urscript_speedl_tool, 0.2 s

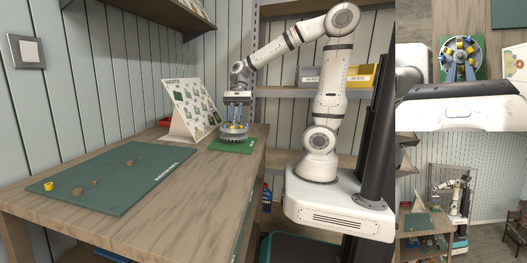R 147 180 828, -16 86 -48, -94 1 33, 18. Base. Camera 1117, -1 26 97, 100 2 0

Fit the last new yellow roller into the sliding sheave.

speedl(in_tool([0.015, 0.000, -0.025, 0.00, 0.00, 0.00]), a=5)
rq_move(214)
set_base([0.000, 0.000, 0.00])
